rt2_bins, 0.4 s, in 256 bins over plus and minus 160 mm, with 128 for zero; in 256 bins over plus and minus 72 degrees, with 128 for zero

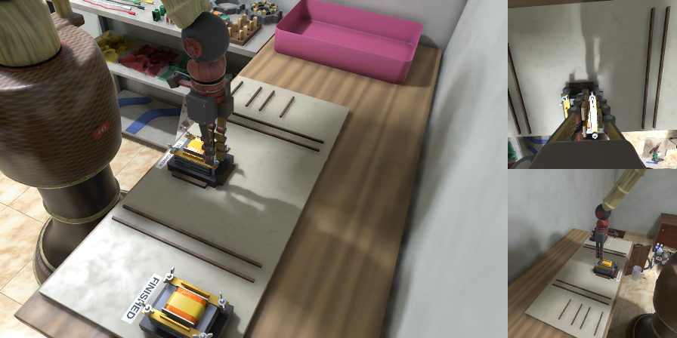R 563 -25 108, 0 1 -100, -2 -100 -1, 14. Base. Camera 875 -547 692, -26 64 -72, 91 41 4

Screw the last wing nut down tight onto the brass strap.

0 127 131 134 129 130 158 168 128 128 128
